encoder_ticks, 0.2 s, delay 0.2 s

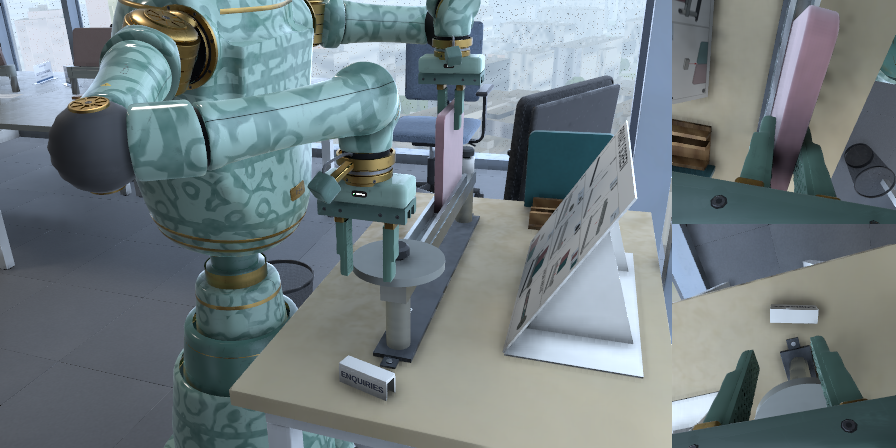R joints 71 69 -68 120 -136 114 102, 402 -327 200, -1 0 -100, -100 2 1, 46. L joints 88 40 -73 120 136 -130 -144, 402 151 272, 0 1 -100, -100 0 0, 16. Torso joints 329. Base. Camera 644 -1009 559, -35 85 -38, 93 37 -4
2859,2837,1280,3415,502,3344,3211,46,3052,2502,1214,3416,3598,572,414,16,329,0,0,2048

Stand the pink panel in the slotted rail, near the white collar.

2859,2837,1280,3415,501,3345,3211,46,3049,2502,1214,3417,3596,573,413,42,329,0,0,2048
